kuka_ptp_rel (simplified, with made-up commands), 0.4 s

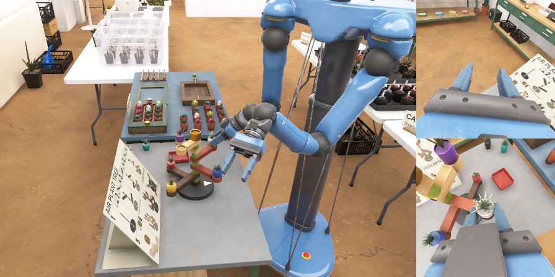R joints -15 -19 135 -43 -99 62, 372 -293 200, 35 -61 -72, -87 -50 0, 38. L joints -25 29 102 -31 -79 -154, 696 45 383, 85 15 -50, 17 -99 0, 56. Torso joints 705. Base. Camera 1343 476 989, -65 -54 -53, -65 76 2

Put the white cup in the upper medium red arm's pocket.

R: PTP_REL {A1 -4.36, A2 -1.49, A3 -2.68, A4 -5.80, A5 2.03, A6 5.13}
R: GRIP(29.9)
L: PTP_REL {A1 0.02, A2 0.02, A3 -0.08, A4 0.02, A5 0.04, A6 0.01}
